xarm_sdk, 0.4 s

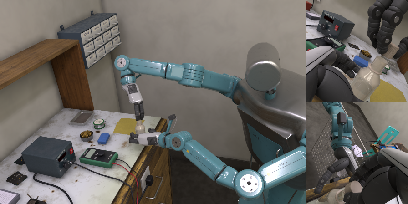R 639 -266 145, 0 0 -100, 18 98 0, 18, tips 16 29 124, 22 62 125, 4 62 125. L 640 -263 57, -9 -94 -34, -100 9 1, 64, tips 15 -7 125, 21 -86 126, 4 -86 125. Camera 962 690 772, -33 -81 -49, -90 42 -9
right.set_servo_cartesian([639.4, -266.1, 144.8, 179.8, -0.2, 169.6])
right.set_gripper_position(158)
right.move_thumb(15.6, 29.1, 124.2)
right.move_index(21.8, 62.0, 125.0)
right.move_middle(3.8, 61.9, 125.1)
left.set_servo_cartesian([640.4, -263.1, 56.9, 179.0, -70.1, -94.4])
left.set_gripper_position(564)
left.move_thumb(15.2, -7.3, 124.6)
left.move_index(21.1, -85.9, 125.6)
left.move_middle(4.2, -86.1, 125.3)

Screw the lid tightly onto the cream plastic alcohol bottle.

right.set_gripper_position(20)
right.move_thumb(17.0, 49.5, 117.7)
right.move_index(20.5, 49.4, 120.8)
right.move_middle(4.6, 52.5, 121.2)
left.set_servo_cartesian([643.1, -266.9, 56.8, 178.9, -70.1, -94.4])
left.set_gripper_position(472)
left.move_thumb(15.3, -12.7, 124.6)
left.move_index(21.1, -79.7, 125.6)
left.move_middle(4.2, -79.0, 125.3)
